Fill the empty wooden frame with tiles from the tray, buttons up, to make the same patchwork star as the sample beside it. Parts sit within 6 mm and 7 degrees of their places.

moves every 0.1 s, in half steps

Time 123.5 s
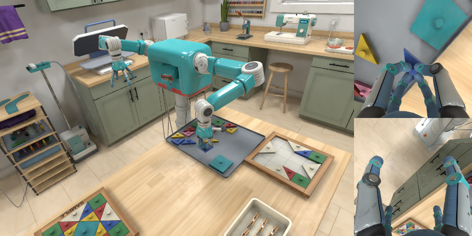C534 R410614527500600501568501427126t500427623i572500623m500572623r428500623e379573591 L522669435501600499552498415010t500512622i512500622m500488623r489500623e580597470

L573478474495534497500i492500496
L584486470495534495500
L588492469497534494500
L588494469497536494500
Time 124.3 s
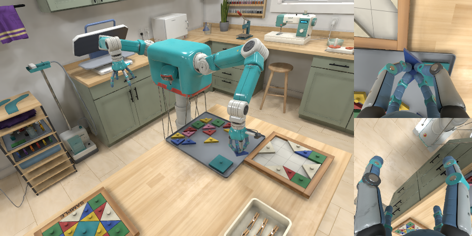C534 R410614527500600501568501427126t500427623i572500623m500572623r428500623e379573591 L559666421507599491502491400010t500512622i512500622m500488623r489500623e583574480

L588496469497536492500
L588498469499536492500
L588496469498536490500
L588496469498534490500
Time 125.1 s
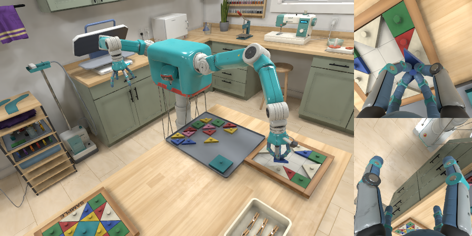C534 R410614527500600501568501427126t500427623i572500623m500572623r428500623e379573591 L598666406513598484450492414010t500512622i512500622m500488623r489500623e585579479

L586500470500534490500
L581506473500536488500
L573512474500534488500
L558516480500530490500
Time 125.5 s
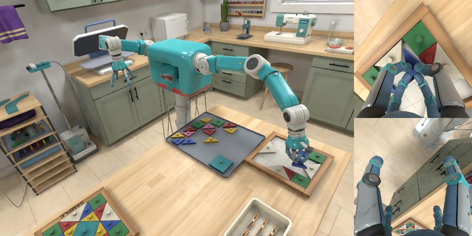C534 R410614527500600501568501427126t500427623i572500623m500572623r428500623e379573591 L615668400516597480430497429010t500512622i512500622m500488623r489500623e586591476

L539518488501524492500t500495497i492501496m501507496r508501496
L519518493499514494500i492501496m501507496r508501496
L506518497i492501496m501507496r508501496
L502510500i492501496m501506497r508501496
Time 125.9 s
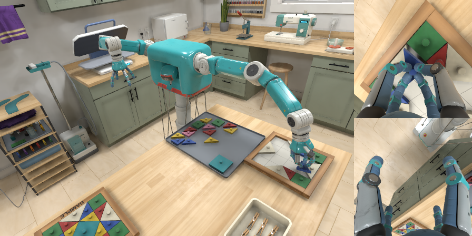C534 R410614527500600501568501427126t500427623i572500623m500572623r428500623e379573591 L618672398517596479424499435010t500512622i512500622m500489622r489500623e586599475

Li492501496m501506497r508501496
L500498502i492501496m501506497r508501496
Li492501496m501506497r508501496
Li492501496m501506497r508501496
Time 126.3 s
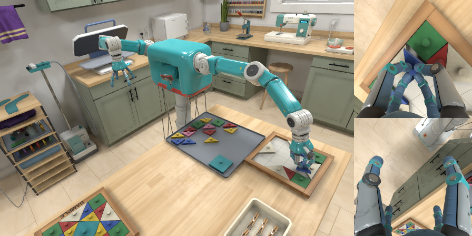C534 R410614527500600501568501427126t500427623i572500623m500572623r428500623e379573591 L618673398517596479424499435010t500512622i512500622m500488622r489500623e586599475

L500502502500502500500i492501496m501506497r508501496
L501506504502504500500i492501496m501506497r508501496
L500508502i492501496m501506497r508501496
L500508500i492501496m501506497r508501496
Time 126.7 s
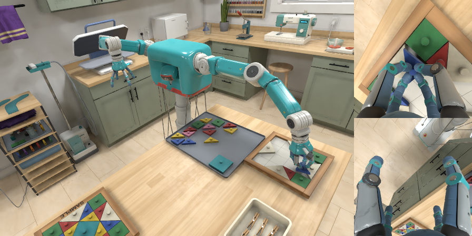C534 R410614527500600501568501427126t500427623i572500623m500572623r428500623e379573591 L618674399517596479423500437010t500512622i512500622m500488622r489500623e586600474

L502508500i492501496m501506497r508501496
L502508502i492501496m501506497r508501496
L500508500i492501496m501506497r508501496
L501506496i492501496m501506497r508501496
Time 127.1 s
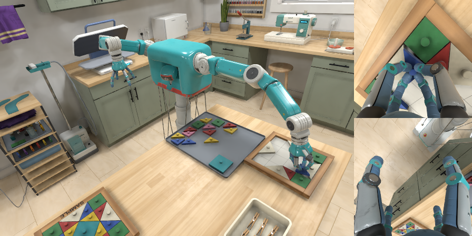C534 R410614527500600501568501427126t500427623i572500623m500572623r428500623e379573591 L619677398517596479423500437010t500512622i512500622m500488622r489500623e586602474

L501506496i492501496m501506497r508502496
L502506498i492501496m501506497r508502496
L502506500i492501496m501506497r508502496
L502506500i492502496m501506497r508502496
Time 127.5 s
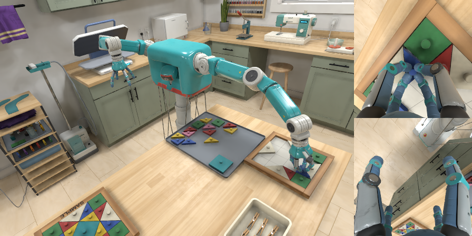C534 R410614527500600501568501427126t500427623i572500623m500572623r428500623e379573591 L619678398517596479423500437010t500512622i512500622m500488622r489500622e585605473

Li491502495m501506497r508502496
L500498500t500494497i489502494m501508496r509502495
Lt500493497i489502494m501509496r510502495
Li489502494m501509496r510502495
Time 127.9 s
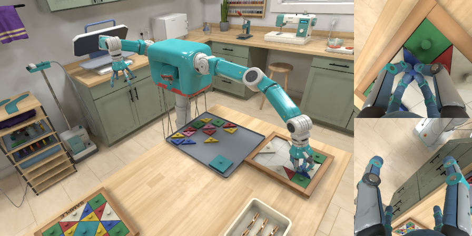C534 R410614527500600501568501427126t500427623i572500623m500572623r428500623e379573591 L619678397517596479423500437010t500512622i512500622m500489622r489500622e585605473

L500498502i489502494m501509496r510502495
Li489502495m501508496r510502495
Li489502495m501508496r510502495
Lt500494497i491502495m501507496r509502495
Lt500498499i496501498m500503499r504501499
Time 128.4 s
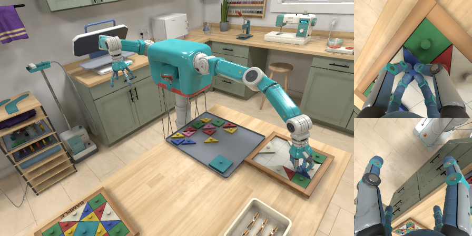C534 R410614527500600501568501427126t500427623i572500623m500572623r428500623e379573591 L619678398517596479423500437010t500512622i512500622m500489622r489500622e585605473

Lt500501500i501500500m500499500r499500500
Lt500502500i502500500m500498500r498500500
Lt500503500i503500500m500497500r497500500
Lt500504500i504500500m500496500r496500500
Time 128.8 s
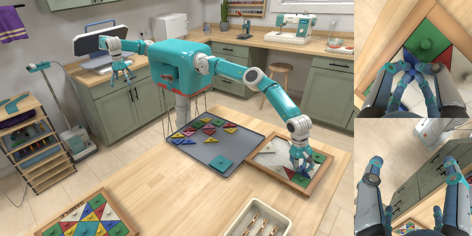C534 R410614527500600501568501427126t500427623i572500623m500572623r428500623e379573591 L619678398517596479423500437015t500515623i515500623m500486623r487500622e585605473

Lt500504500i505500500m500494500r493500500
Lt500504500
hold
Lm500498501r498500501
hold
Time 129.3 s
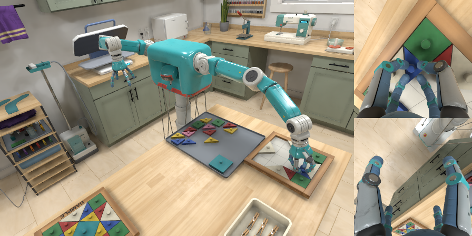C534 R410614527500600501568501427126t500427623i572500623m500572623r428500623e379573591 L619678398517596479423500437025t500519623i519500623m500480623r480500623e585605473

hold
L502496500
L502492500
L500490500
L500480502
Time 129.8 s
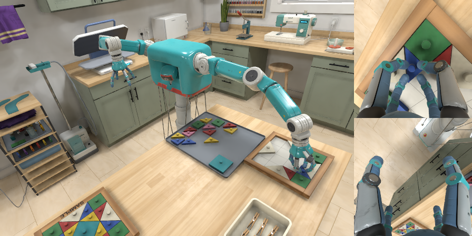C534 R410614527500600501568501427126t500427623i572500623m500572623r428500623e379573591 L619677397517596479423500437026t500519623i519500623m500480623r480500623e585605473

L502472502
L502468500
L500470502
L500478500
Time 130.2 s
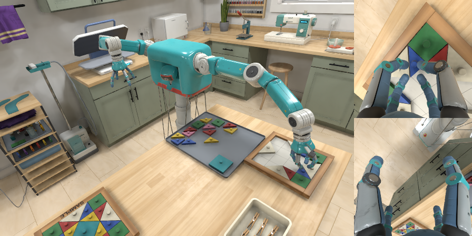C534 R410614527500600501568501427126t500427623i572500623m500572623r428500623e379573591 L619671397517596479423500437026t500519623i519500623m500480623r480500623e586600474

hold
hold
L491478510505500503500
L481458519510500509500
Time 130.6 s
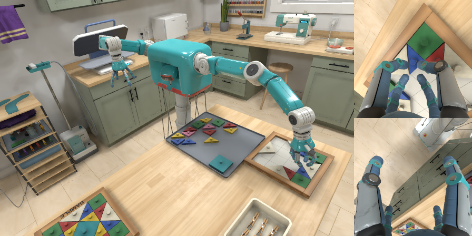C534 R410614527500600501568501427126t500427623i572500623m500572623r428500623e379573591 L617668398515597481423500437026t500519623i519500623m500480623r480500623e586598474

L469448531512500510500
L456454542514500512500
L449466547516498514500
L447478549518498513500
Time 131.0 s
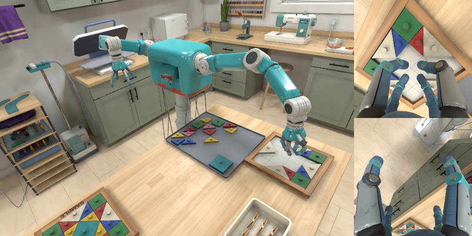C534 R410614527500600501568501427126t500427623i572500623m500572623r428500623e379573591 L607659408506600492423500437026t500519623i519500623m500480623r480500623e586585478

L456486542516500512500
L468492529512500510500
L482496515505500507500
hold
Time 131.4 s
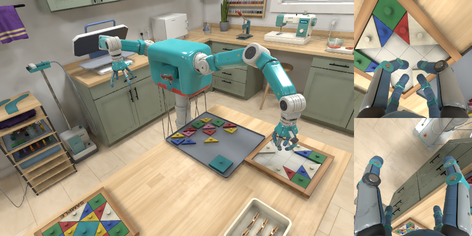C534 R410614527500600501568501427126t500427623i572500623m500572623r428500623e379573591 L601658413500600499423500437026t500519623i519500623m500480623r480500623e585579479

hold
hold
B496500501
B485500503
B470500507
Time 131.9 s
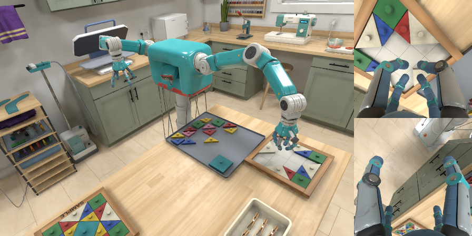C534 R411614528500600501568501427126t500427623i572500623m500572623r428500623e381573593 L602658415500600500423500437026t500519623i519500623m500480623r480500623e587579481

B458500511
B450500513
L503496504 B447500515
B450500515
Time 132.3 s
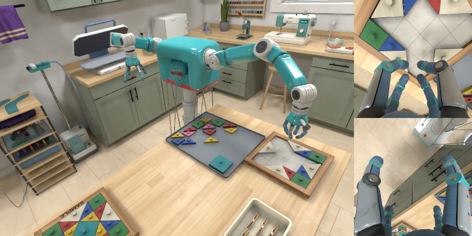C534 R429614542500600501570501429126t500427623i572500623m500572623r428500623e396573605 L623658433500600499424500435026t500519623i519500623m500480623r480500623e605579499

B459500514
B471501512
L497500496502500500500 B486501508
hold
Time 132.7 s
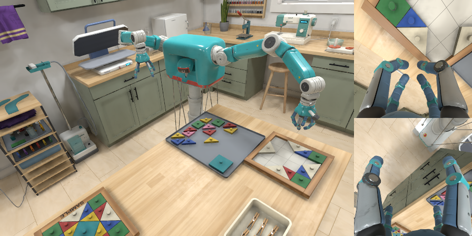C534 R440613550499600501572501430126t500427623i572500623m500572623r428500623e405573611 L637658446500600499426499433026t500519623i519500623m500480623r480500623e616579510

hold
hold
hold
hold
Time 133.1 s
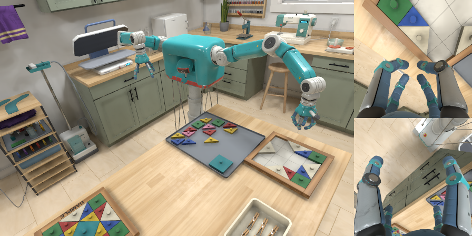C534 R440614549500600501572501431126t500427623i572500623m500572623r428500623e405573610 L637658446500600500426500432026t500519623i519500623m500480623r480500623e617579510

hold
hold
hold
hold
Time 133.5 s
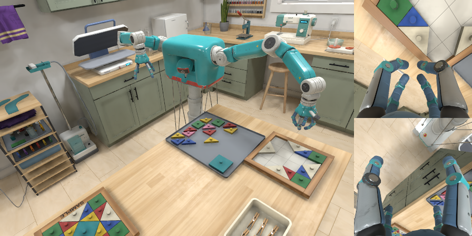C534 R440614548500600501572501431126t500427623i572500623m500572623r428500623e405573610 L637658446500600500426500432026t500519623i519500623m500480623r480500623e617579510

L478498516 B500500500
L450500530
L432498544
L422500553
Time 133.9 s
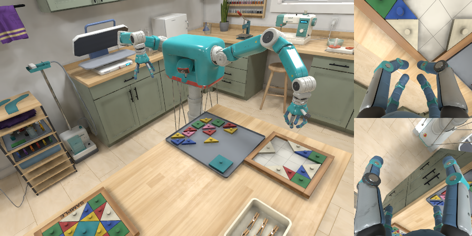C534 R440614548500600501572501431126t500427623i572500623m500572623r428500623e405573610 L627658451500600500426500432026t500519623i519500623m500480623r480500623e614570513

L414506557500500502500
L410508557
L408508558
L408510560
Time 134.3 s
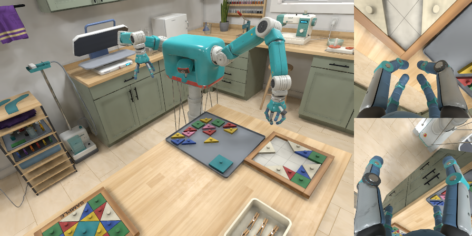C534 R440614548500600501572501431126t500427623i572500623m500572623r428500623e405573610 L608661464500600500426500432026t500519623i519500623m500480623r480500623e608559517

L408512560500500502500
L408512558
L408512558
L406512558500500502500e462482492
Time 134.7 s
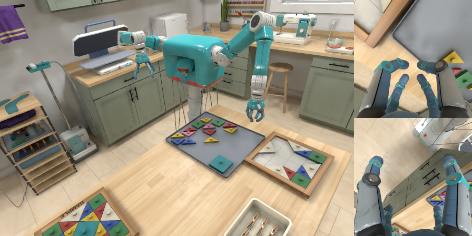C534 R440614548500600501572501431126t500427623i572500623m500572623r428500623e405573610 L587664477501600500426501432026t500519623i519500623m500480623r480500623e600552518

L406510558e472492492
L408510558e478498489
L408510558e477504483
L410508557500498502500e478510479
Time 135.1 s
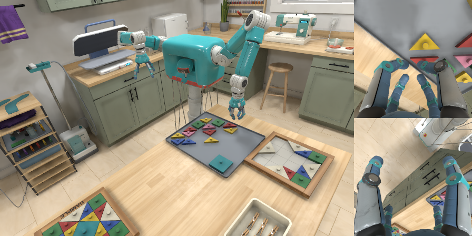C534 R440614548500600501572501431126t500427623i572500623m500572623r428500623e405573610 L567667490501600500426500433026t500519623i519500623m500480623r480500623e593551515

L416508554e484518474
L423510549e489528469
L439510538e487528470
L456510527e486522476
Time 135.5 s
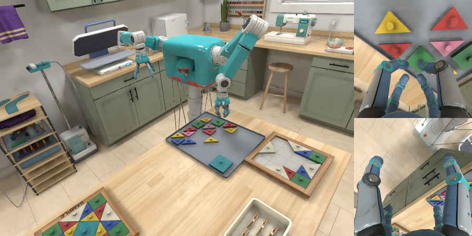C534 R440614548500600501572501431126t500427623i572500623m500572623r428500623e405573610 L550670500501600500426500433026t500519623i519500623m500480623r480500623e589556509

L476504516e492514485
L493500507500500502500e499504496
hold
hold
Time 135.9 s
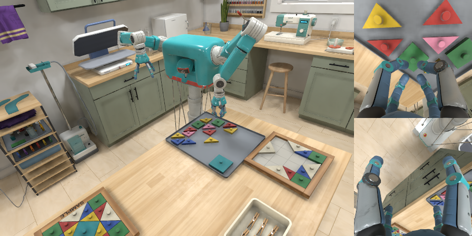C534 R440614548500600501572501431126t500427623i572500623m500572623r428500623e405573610 L547671502500600500426500432026t500519623i519500623m500480623r480500623e588557507

L502516500e498516486
L502534498502500500500e496532474
L502538498e496538474
L502532500t500497501i497500501m500505500r505500500e496534478
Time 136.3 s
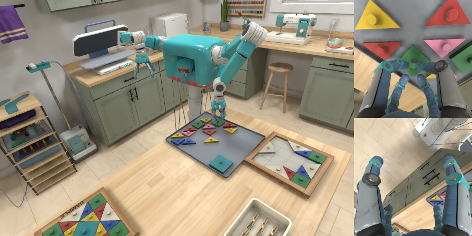C534 R440614548500600501572501431126t500427623i572500623m500572623r428500623e405573610 L547677502500600501426501433026t500519623i519500623m500480623r480500623e587563503

L500524502t500496501i496500501m500506500e493522485
L500516502r506500500
L500508502t500494500i494500500m500506500r506500500
Lt500497499i497500499m500502499r502500499
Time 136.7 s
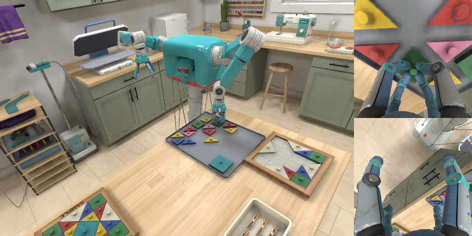C534 R440614548500600501572501431126t500427623i572500623m500572623r428500623e405573610 L547681502500600501426500432015t500515624i516500624m500486624r486500624e586566501

L502498500t500495498i492500497m500507497r507500497
Lt500492496i488500494m500512494r511500494
L502486500t500493497i491500496m500510496r509500496
L500472502t500494497
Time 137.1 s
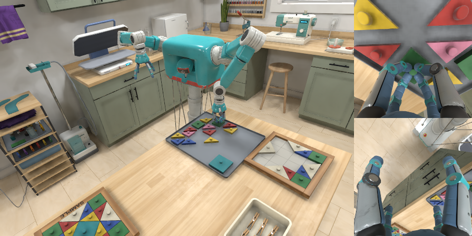C534 R440614548500600501572501431126t500427623i572500623m500572623r428500623e405573610 L547680501500600501426500432010t500512623i512500623m500489623r488500623e587566501

L500460502
L504454499i492500496
L518456487498500500500
L534462474e578512528
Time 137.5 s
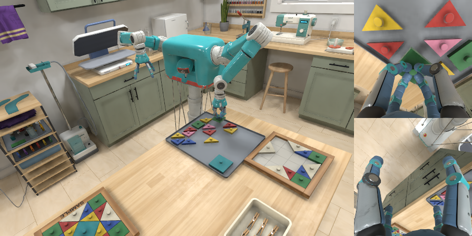C534 R440614548500600501572501431126t500427623i572500623m500572623r428500623e405573610 L549671500500600500426500432010t500512623i512500623m500489623r488500623e598564506

L547474468e552496530
L554482461500502500500e519472531
L563484453
L576488443
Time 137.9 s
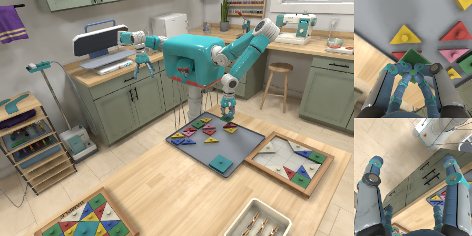C534 R440614548500600501572501431126t500427623i572500623m500572623r428500623e405573610 L560667492499600500426500433010t500512623i512500623m500489623r488500623e605560513

L585494439
L587496439
L585494439500502498500
L583494440
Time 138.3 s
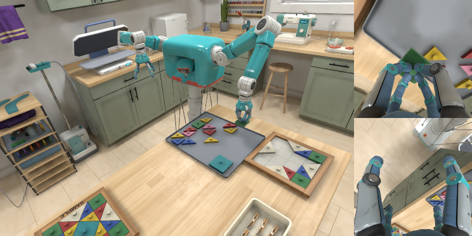C534 R440614548500600501572501431126t500427623i572500623m500572623r428500623e405573610 L579666478499600500426499433010t500512623i512500623m500489623r488500623e609559517

L583496440
L585496439500502500500
L585496437
L583498438500502498500
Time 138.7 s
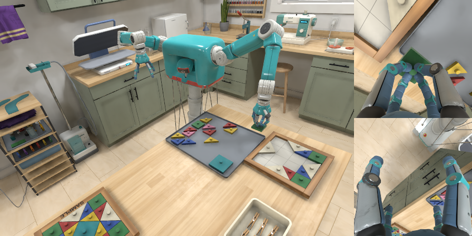C534 R440614548500600501572501431126t500427623i572500623m500572623r428500623e405573610 L597665464498600501425499433010t500512623i512500623m500489623r488500623e613565516

L580502442
L574508447
L562514455500502500500
L545518468
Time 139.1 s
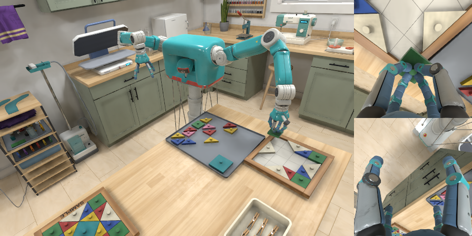C534 R440614548500600501572501431126t500427623i572500623m500572623r428500623e405573610 L612668452498600501425499434010t500512623i512500623m500489623r488500623e616575512

L527520481
L513520492
L504514499
L500506502
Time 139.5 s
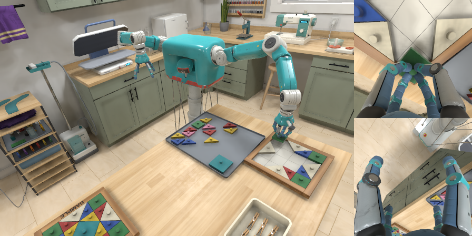C534 R440614548500600501572501431126t500427623i572500623m500572623r428500623e405573610 L616672449498600501424499435010t500512623i512500623m500489623r488500623e617580510

hold
hold
L500498500
L500502500500502500500
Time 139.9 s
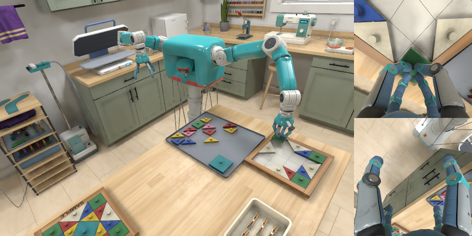C534 R440614548500600501572501431126t500427623i572500623m500572623r428500623e405573610 L616673449498600501424499435010t500512623i512500623m500489623r488500623e617580510

L498506500500506500500
L498508500500506498500
L498508500500506498500
L500508500
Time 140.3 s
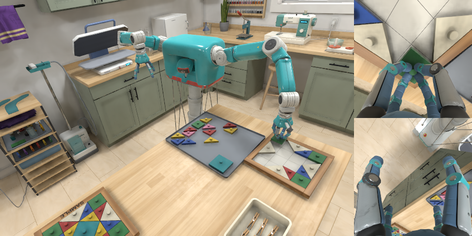C534 R440614548500600501572501431126t500427623i572500623m500572623r428500623e405573610 L616675449499600501422500438010t500512623i512500623m500489623r488500623e617582509

L500508502i492501496m499509495
L500508502
L500508502
L502506502
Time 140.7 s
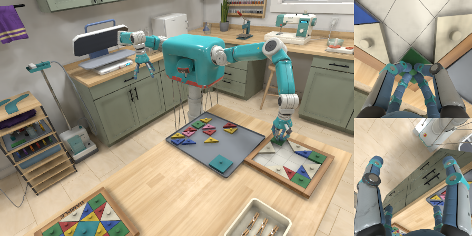C534 R440614548500600501572501431126t500427623i572500623m500572623r428500623e405573610 L616677449499600501421500438010t500512623i512500623m500489623r488500623e618583509

L503506504
L501506504
L499506504
L500508502
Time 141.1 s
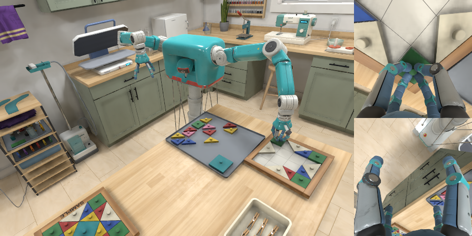C534 R440614548500600501572501431126t500427623i572500623m500572623r428500623e405573610 L616679450499600501422500438010t500512623i512500623m500489623r488500623e618584509

L500506502
L500498502i491501495m499509495r508501496
Lt500494497i490501495m499510495r509501496
Li490501495m499510495r509501496
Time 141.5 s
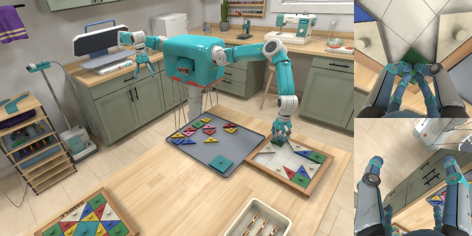C534 R440614548500600501572501431126t500427623i572500623m500572623r428500623e405573610 L616679450499600501422500438010t500512623i512500622m500489623r489500623e618584509

Li490501495m499510495r509501496
Li490501495m499510495r509501496
hold
Lt500495498i492501496m499508496r507501497
